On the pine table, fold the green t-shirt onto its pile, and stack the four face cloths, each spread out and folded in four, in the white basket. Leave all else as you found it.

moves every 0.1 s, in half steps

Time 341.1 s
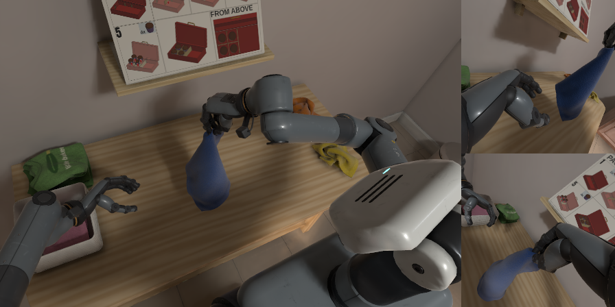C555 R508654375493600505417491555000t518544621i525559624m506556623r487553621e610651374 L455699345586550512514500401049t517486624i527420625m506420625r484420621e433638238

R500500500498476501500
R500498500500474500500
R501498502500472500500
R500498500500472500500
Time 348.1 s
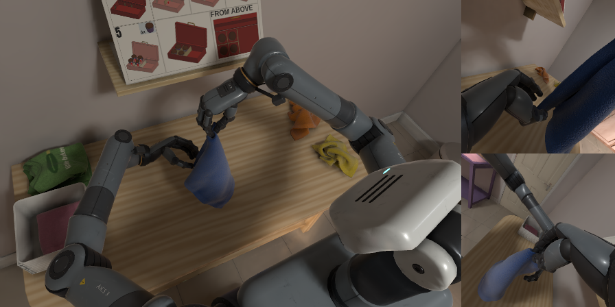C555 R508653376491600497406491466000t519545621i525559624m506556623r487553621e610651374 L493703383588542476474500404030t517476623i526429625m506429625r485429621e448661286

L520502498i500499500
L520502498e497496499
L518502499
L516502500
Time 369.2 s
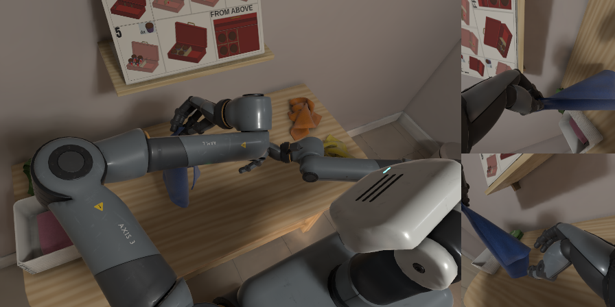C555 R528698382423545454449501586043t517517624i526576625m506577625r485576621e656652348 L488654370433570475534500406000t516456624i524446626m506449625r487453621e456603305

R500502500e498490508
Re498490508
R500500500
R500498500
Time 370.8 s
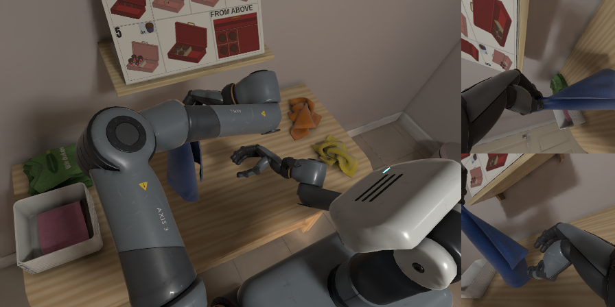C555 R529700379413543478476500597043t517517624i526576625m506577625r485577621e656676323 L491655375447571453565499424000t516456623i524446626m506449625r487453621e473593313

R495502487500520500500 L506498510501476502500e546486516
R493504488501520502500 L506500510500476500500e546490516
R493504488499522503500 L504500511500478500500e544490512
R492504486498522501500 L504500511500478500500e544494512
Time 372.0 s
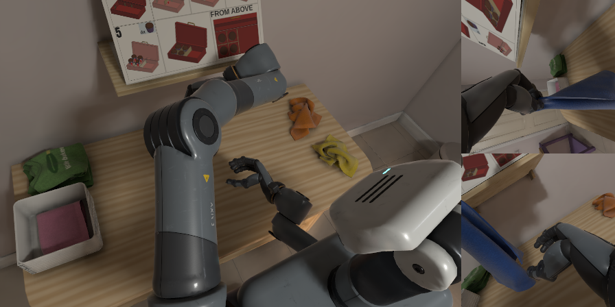C555 R525703373411543516518500598043t517517624i526576625m506577625r485577621e628695282 L494654380471570435591500459000t517455623i524445626m506449625r487453621e496593320

R495500496501508502500e487500485 L502500503500492500500
R498500497e493500492
Re499500498
hold
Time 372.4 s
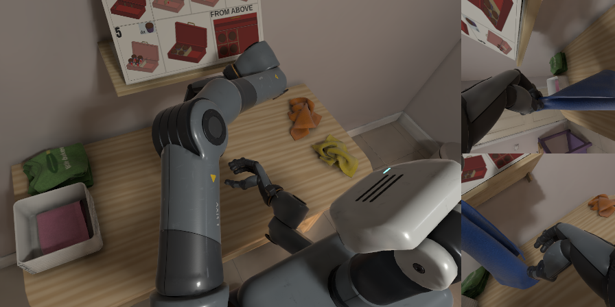C555 R524703372411542520522500598043t517517624i526576625m506577625r485577621e626695279 L495655380473570434593500462000t516455623i524445626m506449625r487453621e498594321

hold
hold
hold
hold
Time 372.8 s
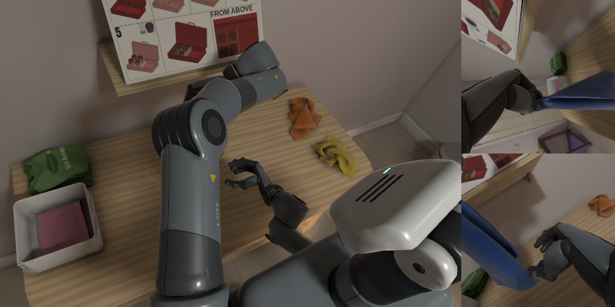C555 R524703372411542520521500598043t517517624i526576625m506577625r485577621e627695280 L495654380473570434593500462000t516455623i524445626m506449625r487453621e498594321

hold
hold
hold
hold
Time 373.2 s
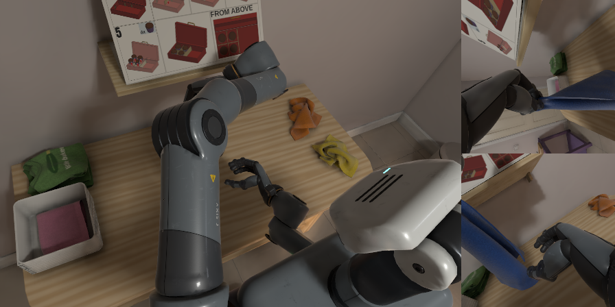C555 R524703372411542519521500598043t517517624i526576625m506577625r485577621e627695280 L495654380473570434593500462000t516455623i524445626m506449625r487453621e498594321

hold
hold
hold
hold
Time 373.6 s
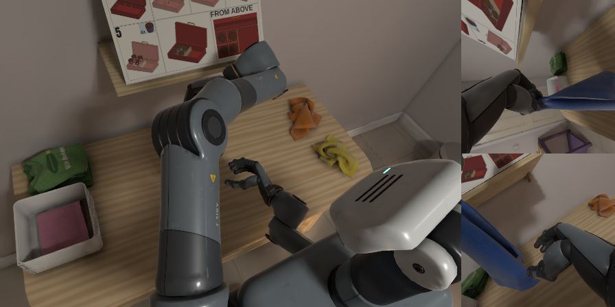C555 R524703372411542519521500598043t517517624i526576625m506577625r485577621e627695280 L495654380473570434593500462000t516455623i524445626m506449625r487453621e498594321

hold
R495500503
R488500507
R481502511
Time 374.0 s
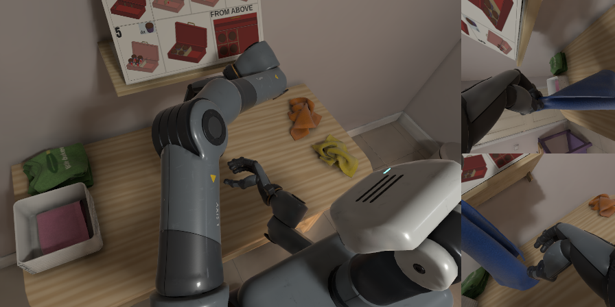C555 R523703373411542520521500598043t517517624i526576625m506577625r485577621e625696280 L495654380473570434593500462000t516455623i524445626m506449625r487453621e498594321

R478502515e493512532
R478500517
R478500517499500498500t500501500m500499500r500499500e492510539
R475500517e488510536
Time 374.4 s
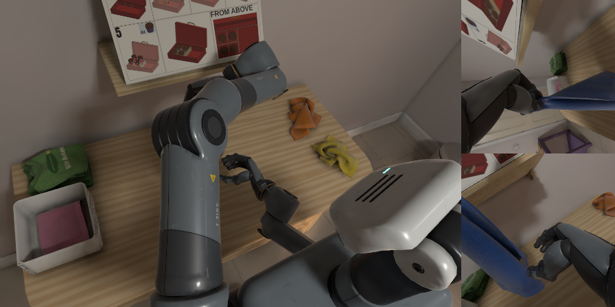C555 R518703376411542519522500598043t517517624i526576625m506577625r485577621e623698287 L495654380473570434593500462000t516455623i524445626m506449625r487453621e498594321

R477502516
R478500515e485508527
R480500514e493506532
R483500510e496504530
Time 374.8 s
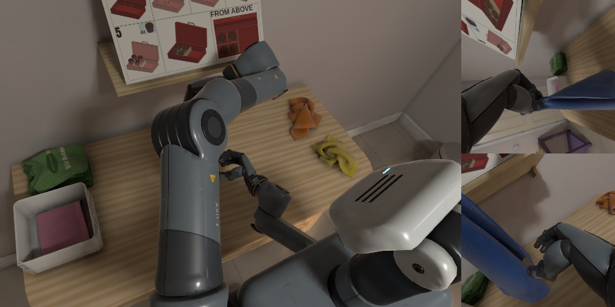C555 R513704380412542519522500598042t517517624i526576625m506576625r485576621e620700294 L495654380473571434593500462000t516455623i524445626m506449625r487453621e498594321

R484500509e496504525
R487500510
R487500510
R488500507
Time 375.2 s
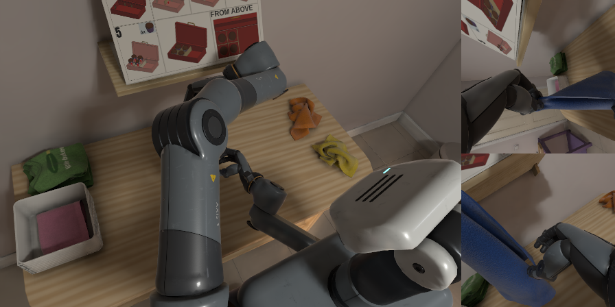C555 R510704382412542519522500598042t517517624i526576625m506576625r485576621e619701298 L495654380473570434593500462000t516455623i524445626m506449625r487453621e498594321

R488500507500502500500
R489500509e491502512
R491500508500502500500e498500522
R491500508500502500500e499500523
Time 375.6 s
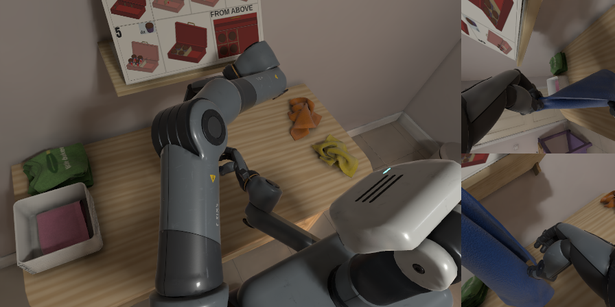C555 R508704384412542520523500597042t517517624i526576625m506576625r485576621e617701301 L495654380473571434593500462000t516455623i524445626m506449625r487453621e498593321

R492502509500504500500e497502520
R492500509
R493500508500504500500
R493500508500504500500e491500508
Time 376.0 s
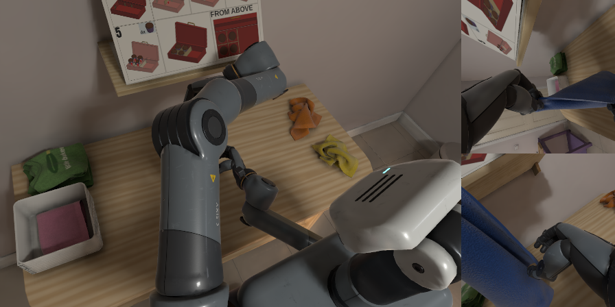C555 R506704386412542523525500597042t517517624i526576625m506576625r485576621e615702304 L495655380473570434593500462000t516455623i524445626m506449625r487453621e498594321

R493500508500504500500e495500516
R495502507500504500500e499500519
R496500505e500500516
Re501498511
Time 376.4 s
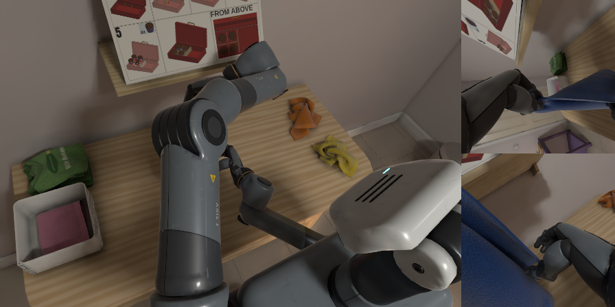C555 R505704388413542525528500596042t517517624i526576625m506576625r485576621e615702308 L495655380473570434593500462000t516455623i524445626m506449625r487453621e498594321

R500500500
hold
hold
hold
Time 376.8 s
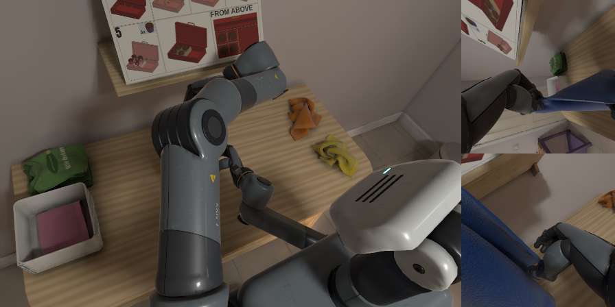C555 R505704388413542525528500596042t517517624i526576625m506576625r485576621e615701308 L495654380473571434593500462000t516455623i524445626m506449625r487453621e498594321

hold
hold
hold
hold
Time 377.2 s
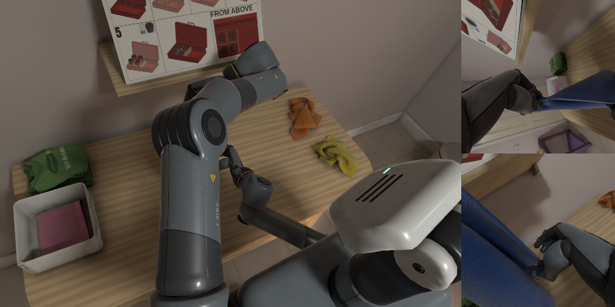C555 R505704388413542525528500596042t517517624i526576625m506576625r485576621e615701308 L495654380473570434593500462000t516455623i524445626m506449625r487453621e498594321

R500500500
hold
hold
hold
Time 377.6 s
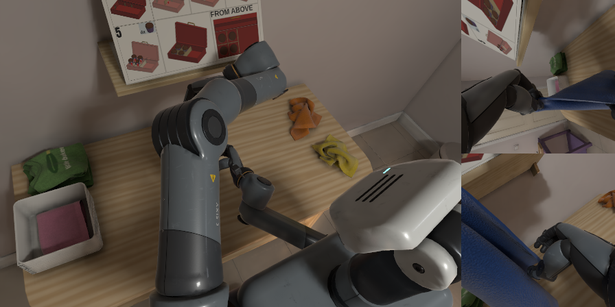C555 R505704388413542525528500596042t517517624i526576625m506576625r485576621e615701308 L495654380473570434593500462000t516455623i524445626m506449625r487453621e498594321

hold
hold
hold
hold
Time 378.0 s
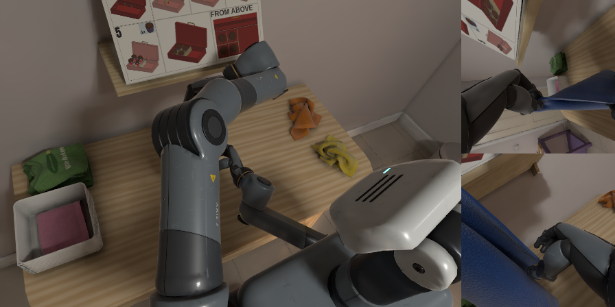C555 R505704388413542525528500596042t517517624i526576625m506576625r485576621e615701308 L495654380473570434593500462000t516455623i524445626m506449625r487453621e498594321

hold
hold
hold
hold
